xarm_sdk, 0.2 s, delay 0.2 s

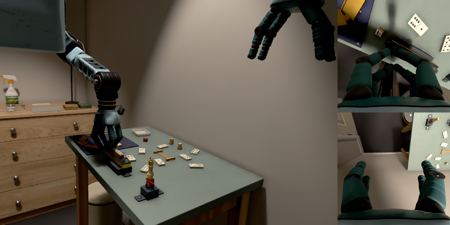R 462 -359 381, 0 0 -100, 0 100 0, 112, tips 19 -66 131, 19 66 131, -19 66 131, -19 -66 131. L 292 132 59, 0 0 -100, 49 -87 0, 12, tips 19 14 130, 19 -14 131, -19 -6 127, -19 6 127. Base. Camera 7 -599 343, 58 79 -20, 81 -58 6
right.set_servo_cartesian([462.2, -359.1, 381.3, 180.0, -0.1, 180.0])
right.set_gripper_position(850)
right.move_thumb(18.6, -65.9, 131.1)
right.move_index(18.6, 65.7, 131.2)
right.move_middle(-18.6, 65.7, 131.2)
right.move_ring(-18.6, -65.7, 131.2)
left.set_servo_cartesian([292.3, 131.5, 59.4, -179.7, 0.0, 29.1])
left.set_gripper_position(92)
left.move_thumb(18.6, 13.9, 130.2)
left.move_index(18.6, -14.3, 130.6)
left.move_middle(-18.6, -5.6, 127.5)
left.move_ring(-18.6, 6.2, 127.2)
base.move(0.0, 0.0, 0.0)

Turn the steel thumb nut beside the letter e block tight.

right.set_servo_cartesian([462.1, -359.1, 381.4, 179.9, -0.1, 180.0])
left.set_servo_cartesian([292.5, 148.6, 60.4, -179.8, 0.0, -26.7])
left.set_gripper_position(0)
left.move_thumb(18.6, 4.7, 127.2)
left.move_index(18.6, -0.4, 124.7)
left.move_middle(-18.6, -1.6, 125.5)
left.move_ring(-18.6, 2.3, 125.1)
